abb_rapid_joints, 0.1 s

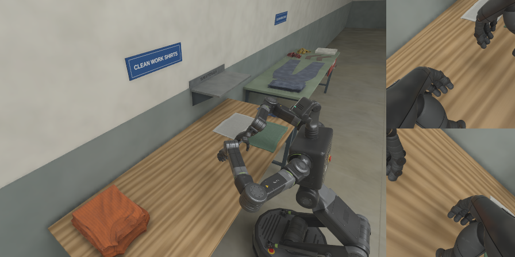R joints 114 8 -86 109 75 -98 101, 414 64 160, -8 0 -100, 100 -3 -8, 60, tips 15 9 125, 21 84 126, 4 85 125, -13 85 122, -27 87 109. L joints 123 74 -99 122 102 -64 27, 418 228 162, -18 -19 -97, -89 45 8, 61, tips 15 -9 124, 21 -85 125, 4 -84 125, -13 -85 122, -28 -87 109. Torso joints 192. Base. Camera -37 1160 1045, 52 -67 -53, -81 -59 -5
T_ROB_R: MoveAbsJ [114.1,8.2,-85.8,109.3,75.1,-97.9,101.0], vmax, fine, tool0;
T_ROB_R: g_MoveTo 60.0;
T_ROB_R: Set_thumb [14.9,9.4,124.6];
T_ROB_R: Set_index [21.0,84.1,125.8];
T_ROB_R: Set_middle [3.6,84.6,125.5];
T_ROB_R: Set_ring [-13.0,84.8,121.7];
T_ROB_R: Set_little [-27.5,86.7,108.9];
T_ROB_L: MoveAbsJ [123.0,74.2,-99.3,122.2,102.2,-63.6,27.3], vmax, fine, tool0;
T_ROB_L: g_MoveTo 60.6;
T_ROB_L: Set_thumb [15.1,-9.0,124.4];
T_ROB_L: Set_index [21.3,-84.7,125.2];
T_ROB_L: Set_middle [4.0,-84.5,125.3];
T_ROB_L: Set_ring [-12.6,-84.9,121.7];
T_ROB_L: Set_little [-27.8,-87.1,109.3];
Set_torso [192.5];
Set_base [0.0,0.0,0.0];

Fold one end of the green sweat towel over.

T_ROB_R: MoveAbsJ [114.1,8.1,-85.8,109.1,75.1,-97.9,101.0], vmax, fine, tool0;
T_ROB_R: Set_thumb [14.8,9.7,124.7];
T_ROB_R: Set_middle [3.5,84.5,125.5];
T_ROB_R: Set_ring [-13.0,84.8,121.8];
T_ROB_R: Set_little [-27.4,87.3,108.9];
T_ROB_L: MoveAbsJ [123.0,74.2,-99.3,122.1,102.2,-63.5,27.1], vmax, fine, tool0;
T_ROB_L: Set_thumb [15.4,-8.5,124.8];
T_ROB_L: Set_index [21.4,-84.6,125.2];
T_ROB_L: Set_middle [3.9,-84.3,125.3];
T_ROB_L: Set_ring [-12.5,-84.4,121.5];
T_ROB_L: Set_little [-27.7,-87.1,109.3];
Set_base [-12.2,-59.1,0.0];
